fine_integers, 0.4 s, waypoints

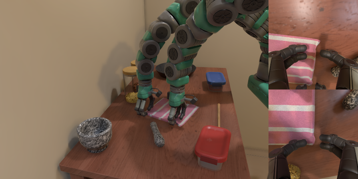R 676 -50 14, 0 0 -100, 47 88 0, 30, tips 0 -24 129, 12 22 131, -12 23 131. L 541 20 13, 0 0 -100, 46 89 0, 30, tips 0 24 129, 12 -23 131, -12 -23 131. Camera 607 798 520, 13 -90 -41, -99 -11 -6
67587,-5016,1351,7531,30480,6,2978,0,-2412,12927,1151,2248,13087,-1152,2305,13072,54058,2039,1318,7461,30499,-51,3008,0,2434,12926,1151,-2306,13074,-1152,-2261,13066

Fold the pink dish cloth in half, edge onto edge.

62713,-14551,5227,7540,30493,-7,2996,0,-2397,12923,1151,2198,13126,-1151,2253,13087,49076,-7434,5207,7461,30516,-41,3038,0,2426,12928,1152,-2318,13065,-1152,-2214,13099
